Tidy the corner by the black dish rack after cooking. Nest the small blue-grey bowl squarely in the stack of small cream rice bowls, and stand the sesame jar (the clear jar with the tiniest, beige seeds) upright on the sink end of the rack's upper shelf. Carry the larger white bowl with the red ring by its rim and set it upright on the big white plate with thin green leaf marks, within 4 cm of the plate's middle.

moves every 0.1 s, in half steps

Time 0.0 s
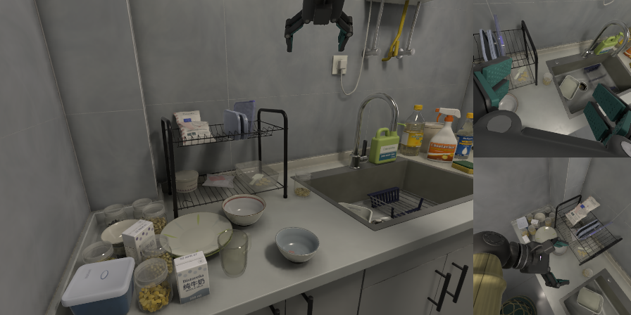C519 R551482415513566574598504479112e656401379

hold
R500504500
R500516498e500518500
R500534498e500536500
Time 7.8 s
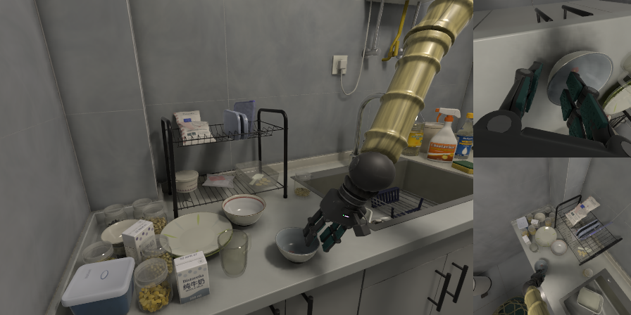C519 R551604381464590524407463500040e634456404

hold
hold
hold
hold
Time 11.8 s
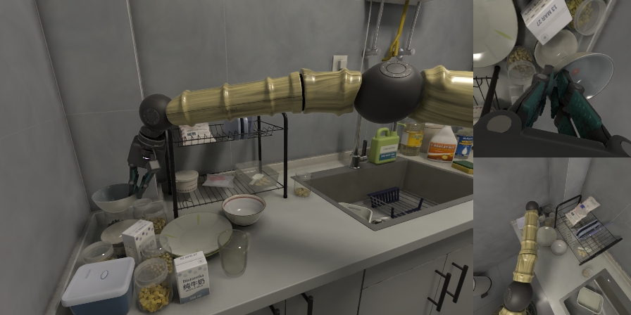C519 R429570397458590513411462475008e572510365

hold
hold
hold
hold
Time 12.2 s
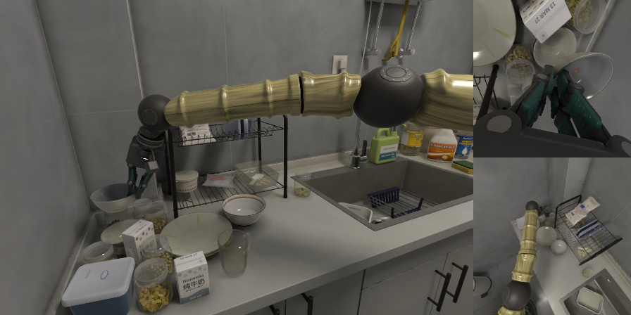C519 R428570397457589514411461475008e570512363

hold
R498498498
hold
hold
hold
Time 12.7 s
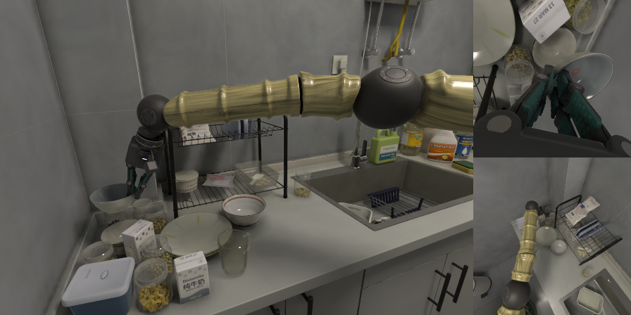C519 R428570397457589514411462475008e570512363

R498520502500496502500
R495540505498490504500
R495558507495488505500
R495562509498488504500
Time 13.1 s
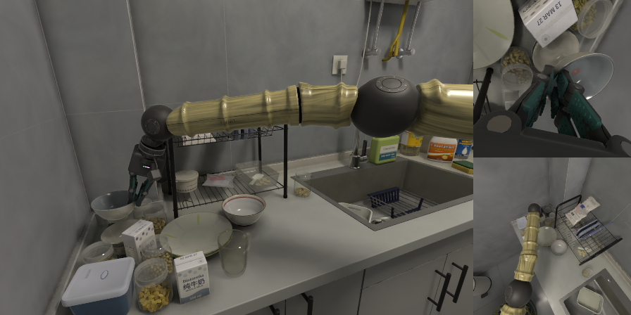C519 R427578398455589510414459470008e570518364

R497558506500492502500
R498550498500496502500
R500540500
R502534502
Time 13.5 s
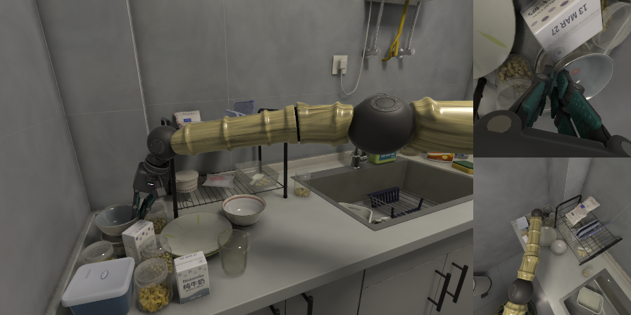C519 R427590398453588508415458467008e569526364

R502528502
R502524498
R502518498
R502514500
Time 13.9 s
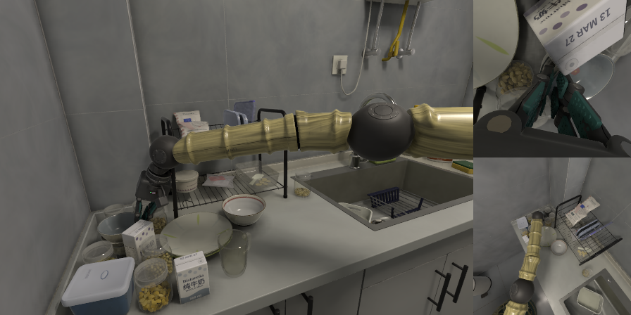C519 R427595399453588508415458467008e570529364

hold
hold
hold
hold
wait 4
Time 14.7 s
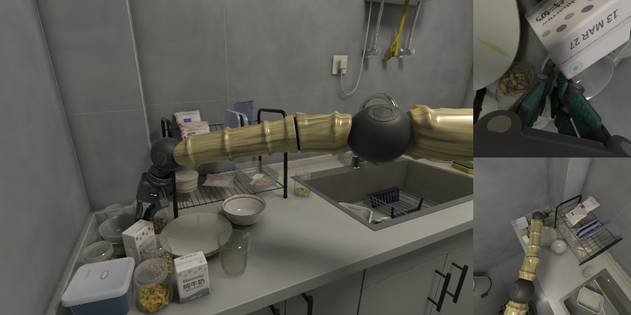C519 R427596399453588508415458467008e570529364

R502498500500500500510
hold
hold
hold
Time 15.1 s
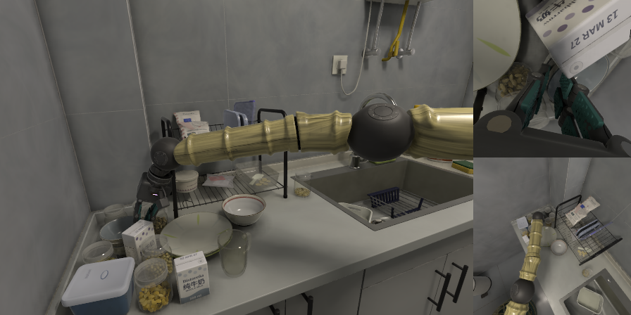C519 R427596399453588508415458467018e570529364

hold
hold
R508482499
R519462496
R529440497
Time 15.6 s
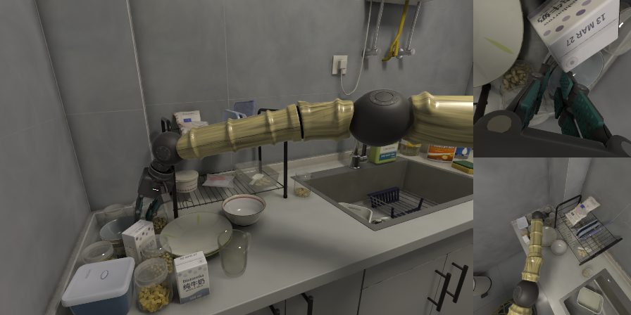C519 R430591398453588508415458467018e573523370

R537432496e543410558
R547424498e549398556
R557420499498502500540
R570426501496508501540
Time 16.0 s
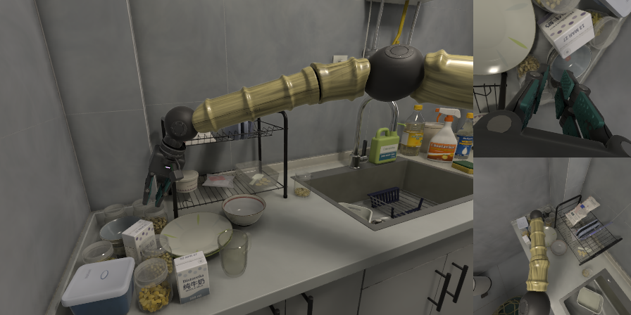C519 R441575398453588509415457469030e584501383

R585442500493516505540
R593468497493524507540
R595490494491530509540
R596502492489532509540e565404512
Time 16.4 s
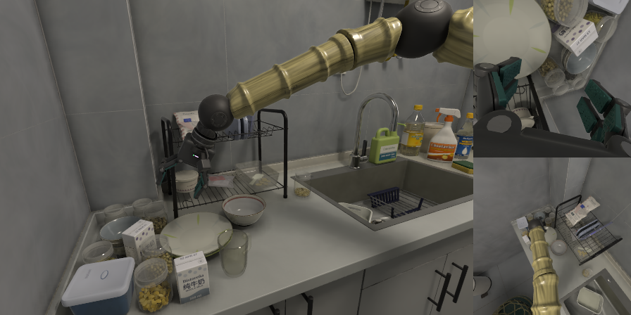C519 R461569397449585514414450488106e601479393

R595504494489534509518e555402493
R597502494489534509500e547402476
R596502492491532509500e539404460
R594504493491534509500e529406443
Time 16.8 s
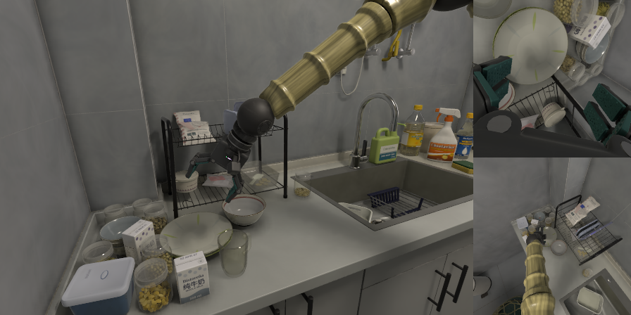C519 R482570396446581521419443513112e611457388

R593504497491534509500e519410428
R591504501489532509500e518422432
R590502507489532509500e538454485
R589504515487532508500e560482538
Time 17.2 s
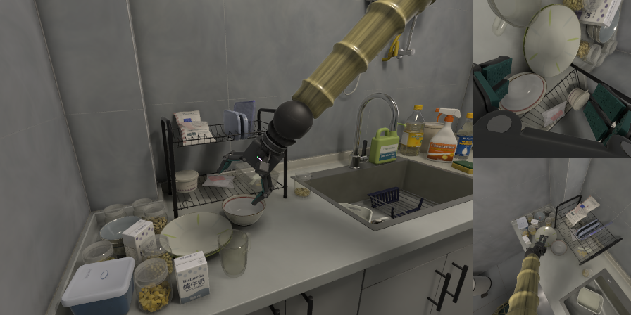C519 R502570396445579527430439537112e618441377

R588506525487532508500e571496559
R585506531485532508500e575502564
R583504532485532508500
R580502540483530510500
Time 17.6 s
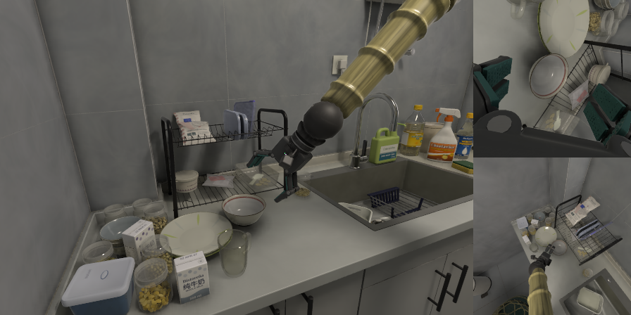C519 R520571403447579531446440559112e635441391

R578504550483530510500
R577504560481530508500
R573504563479528507500
R568504569479528509500
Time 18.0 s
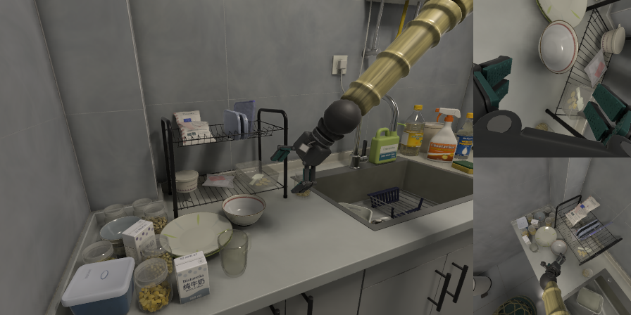C519 R537572416448579531465447578112e654445404

R565502575479526509500
R564504582479526509500
R558504586479524509500
R556502587479522507500
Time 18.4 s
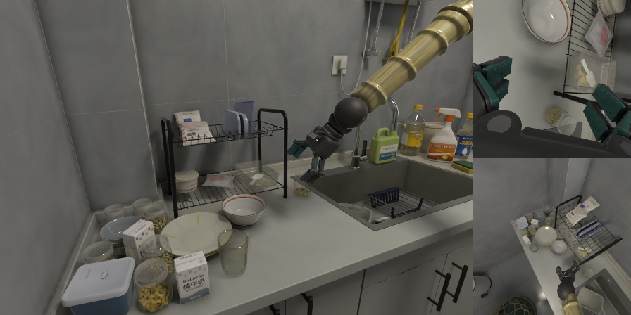C519 R551573435447580527485460590112e673450413

R556502587477524507500e566518520
R554500587477524509500
R556504587479522509500
R556504589479522509500
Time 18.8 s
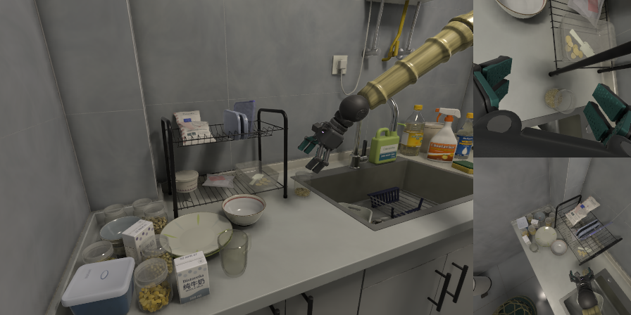C519 R563574454446581523504476597112e689457418

R554504587479524509500
R547514578479526509500
R534528567479526507500
R513546544481526506500
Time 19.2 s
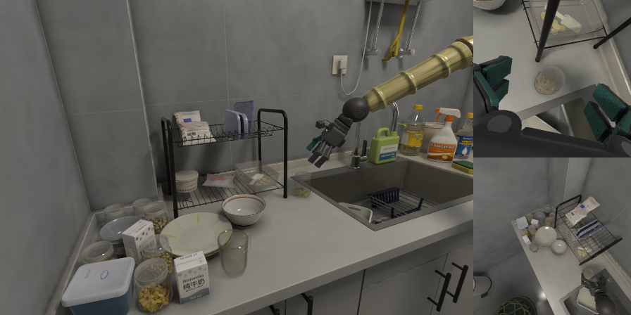C519 R572578471445581519524493597112e704472426

R493558521485524506500
R487550506492518503500
R490530499496510501500
R494510497
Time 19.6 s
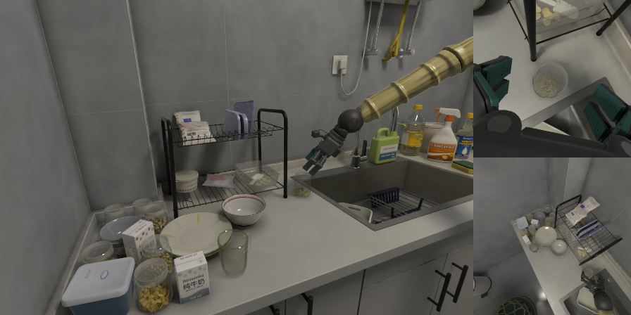C519 R570588472445581520535500594112e697475427

R500502498500502500500
hold
hold
R498498498
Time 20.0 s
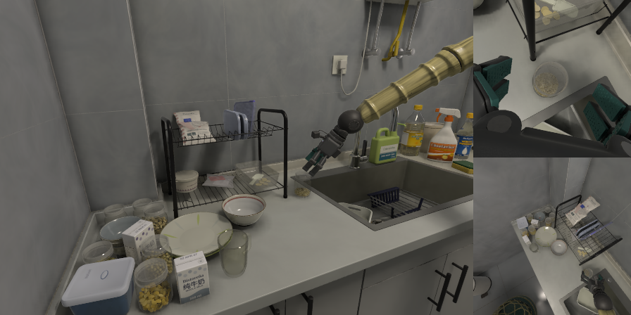C519 R571588473445581520535500594112e697474427

hold
R500498498
hold
hold
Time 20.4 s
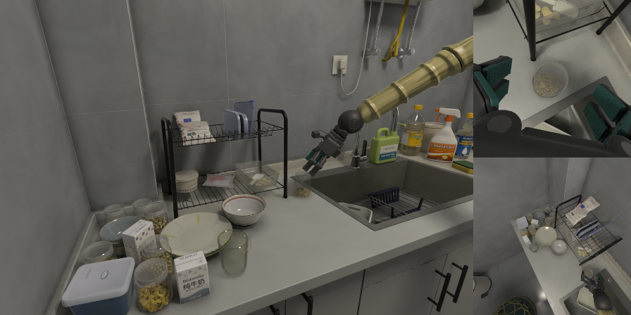C519 R571588473445581520535500594112e697474427

R498514498500500500485e486498500
R498532498
R492544501
R485546504
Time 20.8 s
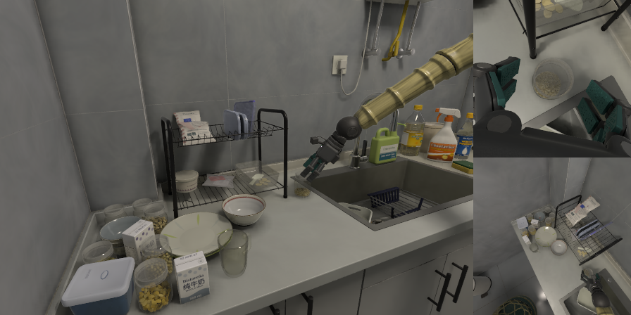C519 R569595473445581520535500594097e692475428

R481540506
R479532506
R483524504
R488516503
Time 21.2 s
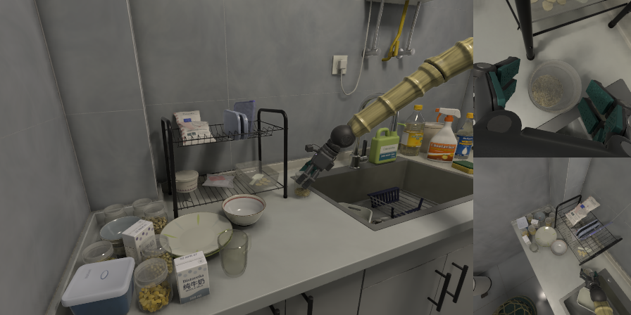C519 R566602474445581520535500594097e685479430

R494508501
hold
R500498498
hold
R498498498500500500466
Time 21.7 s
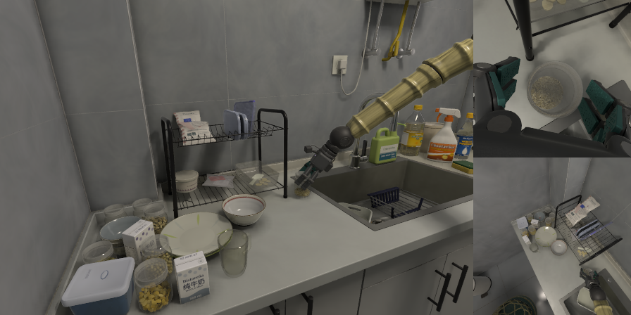C519 R565603474445581520535500594097e684480430

hold
hold
hold
R500496498
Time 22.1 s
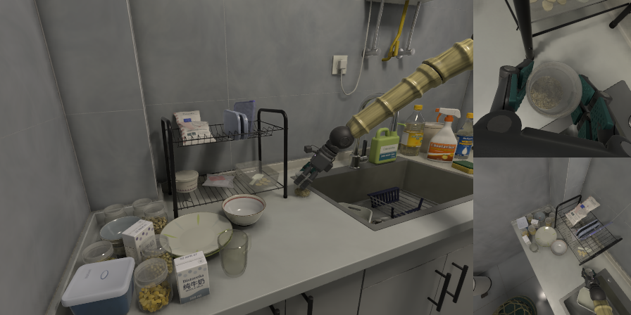C519 R565603474445581520535500594064e684480430

R499480494
R496460485
R493432475
R492414467e519446476
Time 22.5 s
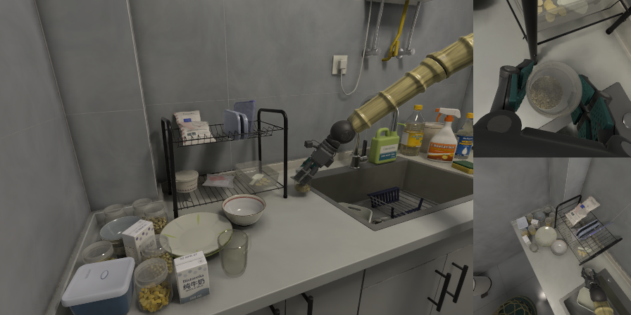C519 R564595472445581520535500594064e686475428

R490404463
R488400464500498500500
R486400466
R488402466500496500500
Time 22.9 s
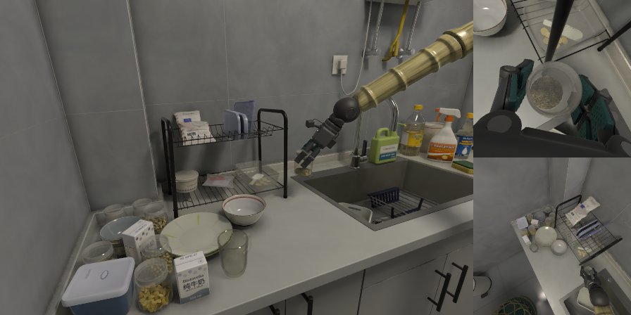C519 R562574464445581520535500594064e692465423

R484402464e525466479
R482400464500496500500e521466478
R482400464500496500500
R484400466500496500500
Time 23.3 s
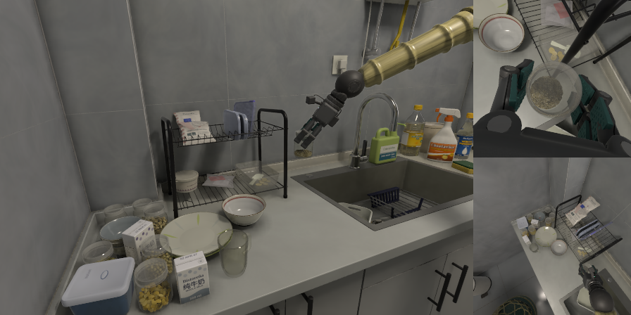C519 R558552457444581519532500595064e698457418

R486402468500496500500
R484402466500494500500
R482402466500494498500
R480400469500494500500e502476484
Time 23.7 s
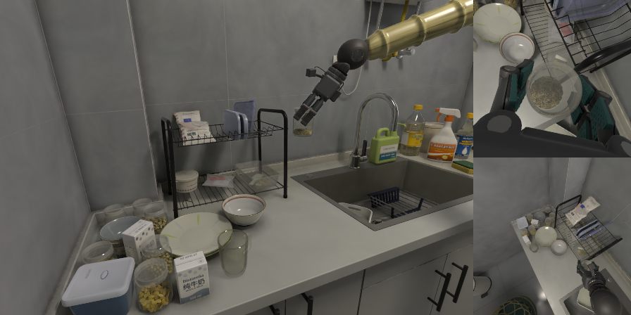C519 R555531450444581517528500596064e701453414

R472402482500490500500e495488493
R464406502500482500500e483506506
R452424526500474500500
R444442549500468500500
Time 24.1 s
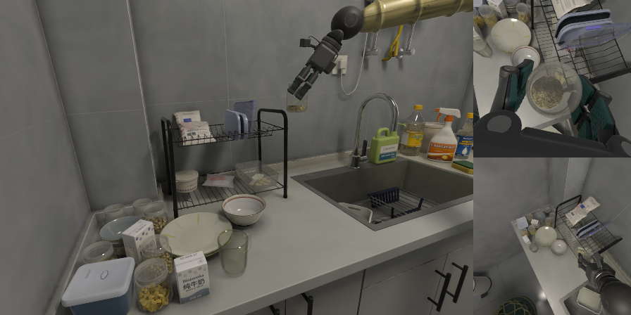C519 R547510450442581509516500599064e697453415

R439466569500466500500
R440482579500464502500
R441494583500464502500
R443498584500466502500
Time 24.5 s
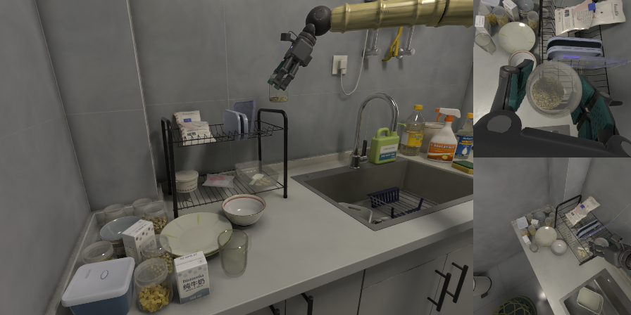C519 R535505467442581493488500599064e678465423

R446500578502470502500
R451500571502474500500
R458500563502480500500
R465502558502488500500e391554489
